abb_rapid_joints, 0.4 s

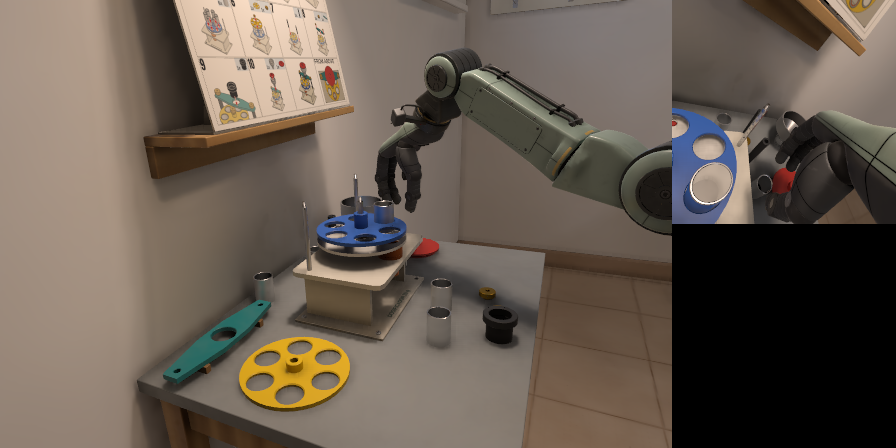R joints 42 17 102 -8 -83 11, 517 -401 156, -1 0 -100, 58 -82 0, 41, tips 19 26 149, 31 86 150, 8 86 150, -14 49 80. Torso joints 657. Camera 500 439 397, 17 -93 -32, -99 -15 -6
MoveAbsJ [41.6,16.7,102.4,-8.2,-83.1,11.4], vmax, fine, tool0;
g_MoveTo 41.3;
Set_thumb [19.2,25.9,148.5];
Set_index [30.6,86.2,149.9];
Set_middle [8.2,86.3,149.8];
Set_ring [-13.6,48.6,80.0];
Set_torso [657.0];

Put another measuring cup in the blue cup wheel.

MoveAbsJ [46.1,16.9,89.8,-0.2,-69.5,0.0], vmax, fine, tool0;
g_MoveTo 41.5;
Set_thumb [19.3,26.1,148.6];
Set_index [30.7,86.0,149.9];
Set_middle [8.2,86.0,149.8];
Set_ring [-13.6,48.6,80.1];
